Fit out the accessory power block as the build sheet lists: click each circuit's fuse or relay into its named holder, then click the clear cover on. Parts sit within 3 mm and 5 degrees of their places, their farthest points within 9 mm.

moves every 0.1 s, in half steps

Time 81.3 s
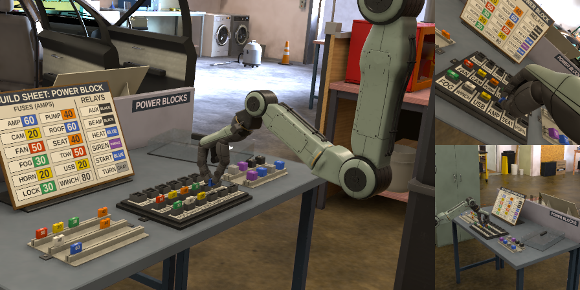C515 R508635665500600499419500559002t520546647i531567650m509567649r487552568e596605597

hold
R500502500
hold
hold
R500508500500502500500
R500516500500504500500
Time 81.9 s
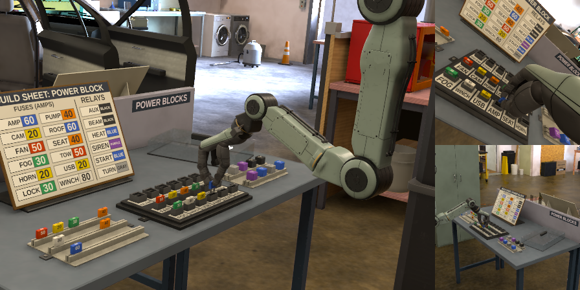C515 R508636665500600500419500559002t520546647i531567650m509567649r487552568e597605596

R501522498500504500500
R501526498
R498530499
R500534500
R500530500t504528488
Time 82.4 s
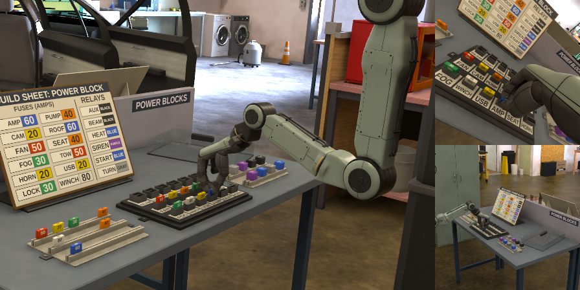C515 R508642665499600500421499561002t520545647i530566649m509567649r487552568e598605595

R501530498t504530488m498487494
R500516500
R500502500
R500500500
R500500500
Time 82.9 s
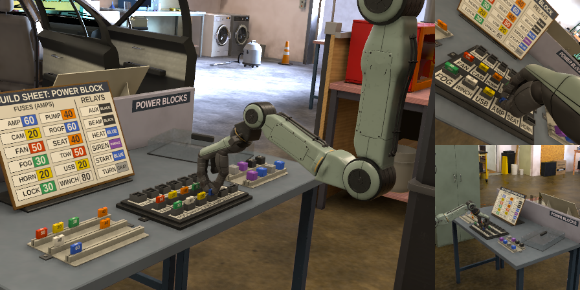C515 R508642665500600500421500561003t519545648i530566649m507567649r487552568e598605595

hold
hold
Rt502515495i499492498m500493497
Rt500499500i500499500m500499500
Ri500501500m500501500
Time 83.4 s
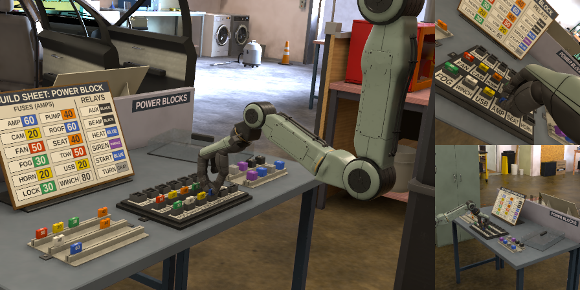C515 R508642665500600500420500561004t519544648i531567650m507568650r487552568e598605595

hold
Rt500500499i500501500m500501500
Ri500501500m500501500
Rt500496500i500505500m500505500r500500501
Rt500491501i500509500m500509500r500498505
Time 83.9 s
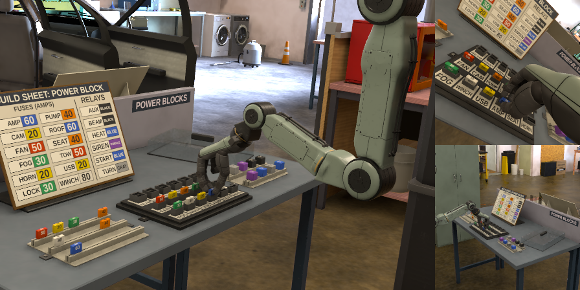C515 R508642665500600500421500561012t519541648i531571650m507572649r487552568e598605595

Rm501507500r500499506
Rt500496500r500499506
Rt500499500r500499506
Rr500498505
R498486499r500498504
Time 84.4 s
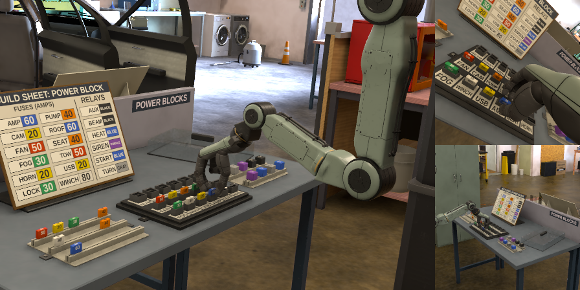C515 R508642665500600500421500561024t519534649i531578650m508577650r487549578e598605595

R495462496
R477454481
R447470457
R428486442
R422496435
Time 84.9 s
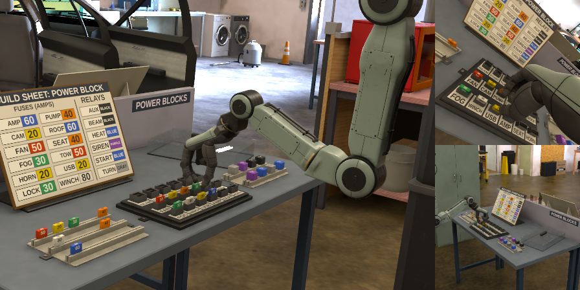C515 R496633655500600500421500561024t519534649i531578650m508577650r487548579e593605598

R420500434
R420502434499498502500
R422502435
R420500434
R420500434
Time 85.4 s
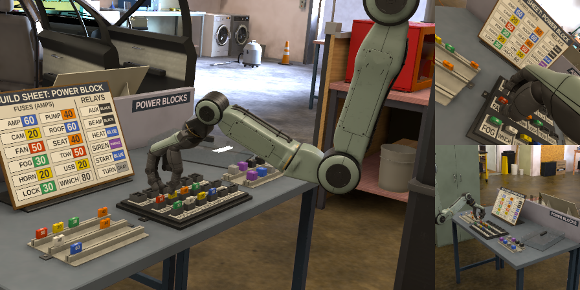C515 R474634636500600500420500560024t519534649i531578650m508577650r487548579e581604601

R420500434
R422500435
R422500435
R422500435
R422500435
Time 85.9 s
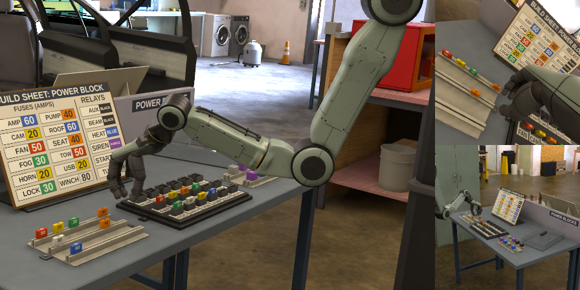C515 R452634618500600500420500560024t519534649i531578650m508577650r487548579e563600599

R422500435
R420500434
R420500434499498502500
R422500435
R421500437
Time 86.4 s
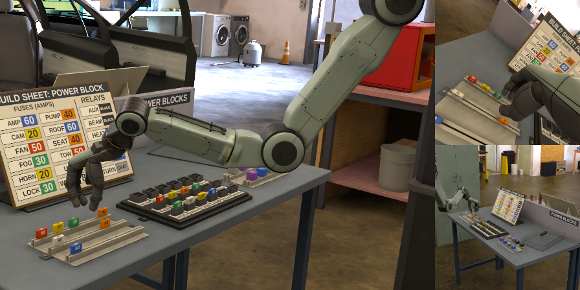C515 R430635599500600500420500560024t519534649i531578650m508577650r487548579e544590593

R420500434
R427502439
R436506447
R444510456
R462522471
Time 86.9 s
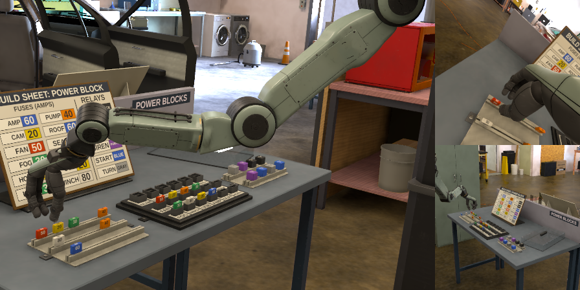C515 R413636585500600500420500560024t519534649i531578650m508577650r487548579e524575585

R481532487
R495526496
hold
R499500502500498500500
hold
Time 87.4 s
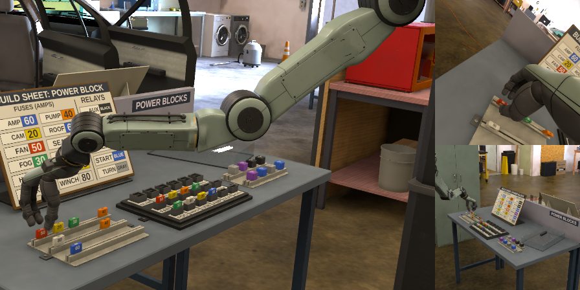C515 R410641583500600500419500559024t519534649i531578650m508577650r487548579e521571584

hold
R501514503t500501500i500499500m500499500
R501526503t500505500i500495500m500496500
R501522503
R502512501t500504500i500495500m500495500
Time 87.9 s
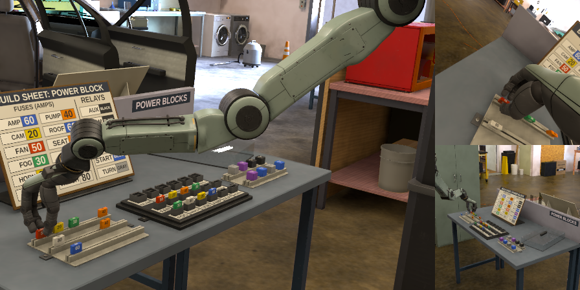C515 R410645583500600500419500559016t519539649i531573650m508574650r487548579e520570584

Rt500504500i500495500m500495500
R500502500t500504500i500495500m500495500
Rt500504500i500494500m500495500
Rt500504500i500494500m500495500
Rt500499500i500499500m500498500
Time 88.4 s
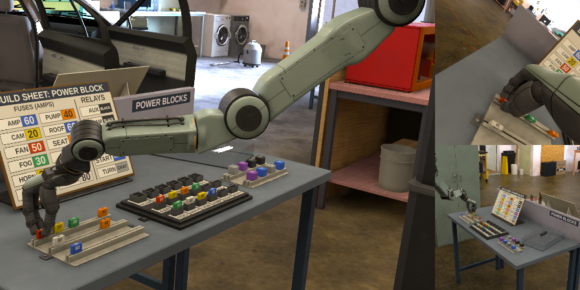C515 R410645583500600500419500559006t519542649i531567651m508568650r487548579e520570584

R502496501t501512496i498495497m500496497r500500499
R502474501t503524491i497489495m499491495r500500497
R501448503t504533486i497485494m499487493r500500496
R514440514t504531487i497484494
R526444527i497484493m499486493r500500497
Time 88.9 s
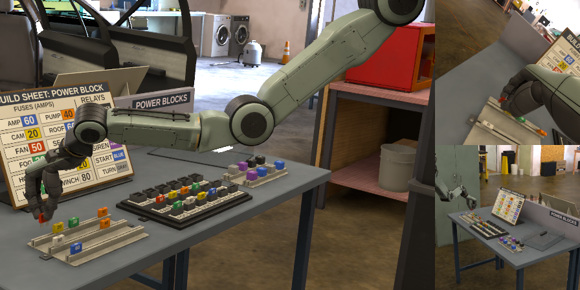C515 R412635585500600500419500559003t520545648i531566650m509567649r487548575e523574585

R540460542r500500497
R556480561r500500497
R571496575r500501497
R574502578r500501497
R574502578
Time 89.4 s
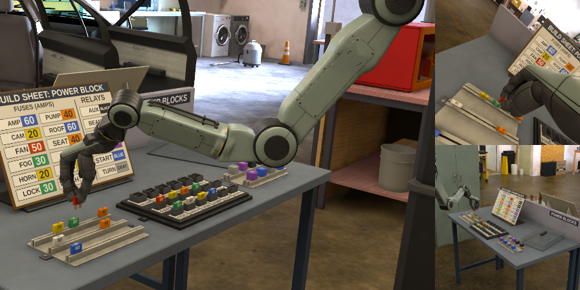C515 R429630603499600500419500559003t520545648i531566650m510567649r487549570e539588593

R574502578r500501497
R573502580
R574502578
R574502578i496485494r500502499
R574500578
